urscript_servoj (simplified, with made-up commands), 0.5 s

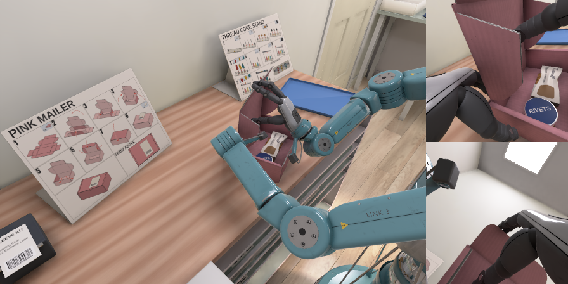R joints 67 0 -103 71 -66 -81 121, 585 100 237, 97 25 -6, 6 2 100, 96, tips 15 -12 123, 21 107 124, 4 107 125. L joints 49 27 -36 71 72 -61 -2, 585 145 69, -19 -43 -88, -90 43 -1, 73, tips 15 -2 124, 21 -91 125, 4 -90 125. Torso joints 327. Base. Camera 205 703 698, 51 -56 -65, -74 -67 0
right: servoj([1.1683, -0.0023, -1.7978, 1.2318, -1.1502, -1.4211, 2.1191])
right: rq_move(0)
right: set_thumb([0.015, -0.012, 0.123])
right: set_index([0.021, 0.107, 0.124])
right: set_middle([0.004, 0.107, 0.125])
left: servoj([0.8614, 0.4707, -0.6225, 1.2312, 1.2534, -1.0678, -0.0404])
left: rq_move(60)
left: set_thumb([0.015, -0.002, 0.124])
left: set_index([0.021, -0.091, 0.125])
left: set_middle([0.004, -0.090, 0.125])
set_torso([0.327])
set_base([0.000, 0.000, 0.0000])

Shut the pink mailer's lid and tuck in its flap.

right: servoj([1.1249, 0.0975, -1.7833, 1.5027, -1.0684, -1.4404, 1.9334])
right: set_index([0.022, 0.104, 0.124])
right: set_middle([0.004, 0.106, 0.125])
left: servoj([0.8622, 0.4698, -0.6228, 1.2294, 1.2539, -1.0687, -0.0415])
left: rq_move(61)
left: set_thumb([0.015, -0.003, 0.124])
left: set_middle([0.004, -0.091, 0.125])
